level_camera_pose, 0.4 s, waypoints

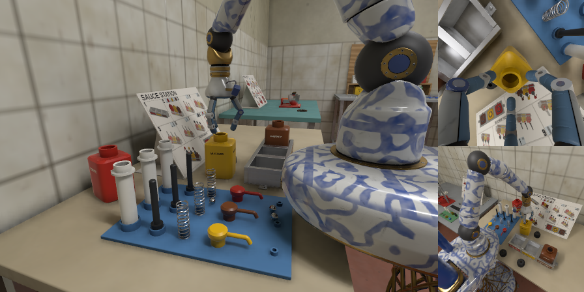R 3 152 724, 0 100 0, -100 0 4, 59, tips 0 -38 146, 33 19 146, -33 19 146. Base. Camera 314, 0 29 96, 100 2 0
R501538431500600500400500504059t500500500i500500500m500500500 B500500500

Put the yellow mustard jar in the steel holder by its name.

R500545432500600500400500504059i499499500
